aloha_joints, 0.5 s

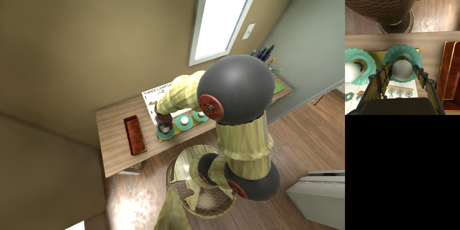R joints -27 -8 38 121 0 28 -166, 351 163 130, 1 0 -100, -22 98 0, 66. Torso joints 248. Base. Camera 38 180 901, 46 -10 -88, -21 -98 0
[-0.471, -0.137, 0.671, 2.111, -0.004, 0.480, -2.890, 0.50, 0.248, 0.000, 0.000, 0.000]

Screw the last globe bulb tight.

[-0.471, -0.135, 0.670, 2.109, -0.003, 0.483, -2.895, 0.40, 0.248, 0.000, 0.000, 0.000]
